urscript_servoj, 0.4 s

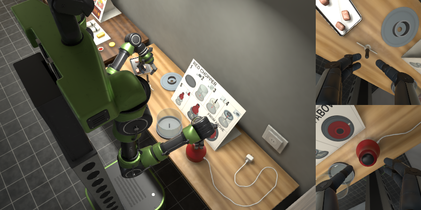R joints 16 -13 128 39 -101 117, 385 -236 968, 0 0 -100, -50 -87 0, 71, tips 0 -45 146, 12 44 147, -12 44 147. L joints 22 -3 115 40 -102 110, 438 293 943, 0 0 -100, 51 -86 0, 33, tips 0 26 145, 12 -24 147, -12 -24 146. Torso joints 709. Base. Camera -108 -711 2217, 30 49 -82, 83 -56 -4
servoj([0.2775, -0.2218, 2.2409, 0.6870, -1.7620, 2.0446]) # right
rq_move(111) # right
set_thumb([0.000, -0.045, 0.146]) # right
set_index([0.012, 0.044, 0.147]) # right
set_middle([-0.012, 0.044, 0.147]) # right
servoj([0.3907, -0.0598, 2.0137, 0.7026, -1.7728, 1.9245]) # left
rq_move(188) # left
set_thumb([0.000, 0.026, 0.145]) # left
set_index([0.012, -0.024, 0.147]) # left
set_middle([-0.012, -0.024, 0.146]) # left
set_torso([0.709])
set_base([0.000, 0.000, 0.0000])

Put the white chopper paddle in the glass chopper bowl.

rq_move(110) # right
set_index([0.012, 0.044, 0.146]) # right
set_middle([-0.012, 0.044, 0.146]) # right
servoj([0.3898, -0.0966, 2.0145, 0.6707, -1.6542, 2.0070]) # left
set_middle([-0.012, -0.025, 0.146]) # left
